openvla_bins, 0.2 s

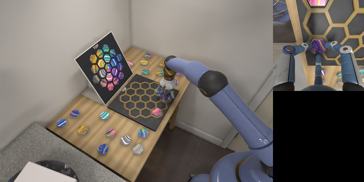R 178 27 1123, 0 68 73, -49 -64 59, 43, tips 0 -30 146, 25 15 147, -25 14 146. Base. Camera 892, -1 -67 -74

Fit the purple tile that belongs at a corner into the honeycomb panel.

126 125 121 128 129 129 82 128 128 128 127 127 128 129 128 128 128 128 128
